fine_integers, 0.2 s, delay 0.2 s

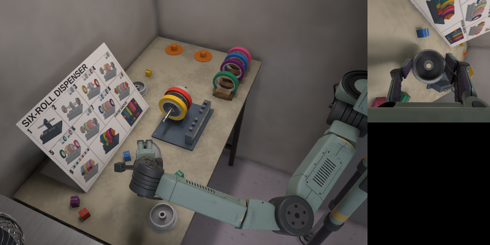R 654 436 79, 61 -45 -66, 45 -49 75, 74. Base. Camera 180 765 864, 45 -49 -74, -74 -67 -1
65438,43579,7884,21591,9248,5400,7410,0,0,0

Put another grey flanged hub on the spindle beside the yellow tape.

66841,39980,8697,18599,10337,4186,6483,-2,-1,0
